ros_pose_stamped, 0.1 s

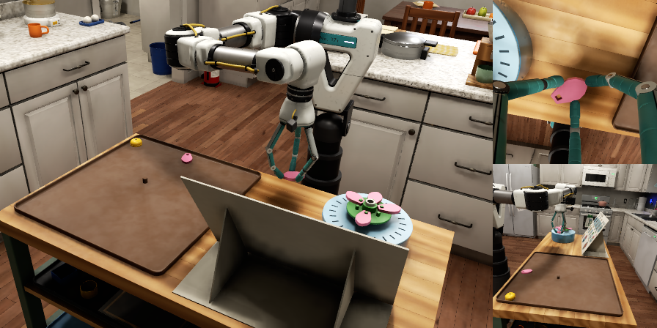R 482 21 133, 0 0 -100, -35 -94 0, 35, tips 0 -24 199, 20 12 198, -20 12 199. Base. Camera 1444 299 728, -80 -33 -50, -41 91 5
pose: {position: {x: 0.4823, y: 0.0207, z: 0.1331}, orientation: {x: 0.984, y: -0.180, z: -0.002, w: 0.002}}
gripper: {position: 0.0345}
thumb: {thumb_x: 0.0000, thumb_y: -0.0243, thumb_z: 0.1989}
index: {index_x: 0.0201, index_y: 0.0117, index_z: 0.1984}
middle: {middle_x: -0.0202, middle_y: 0.0119, middle_z: 0.1988}
base: {forward: 0.0000, left: 0.0000, turn_left: 0.000}

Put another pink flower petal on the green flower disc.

pose: {position: {x: 0.5034, y: 0.0996, z: 0.1440}, orientation: {x: 0.970, y: -0.244, z: 0.000, w: -0.002}}
gripper: {position: 0.0195}
thumb: {thumb_x: 0.0000, thumb_y: -0.0153, thumb_z: 0.1969}
index: {index_x: 0.0111, index_y: 0.0057, index_z: 0.1964}
middle: {middle_x: -0.0102, middle_y: 0.0039, middle_z: 0.1958}
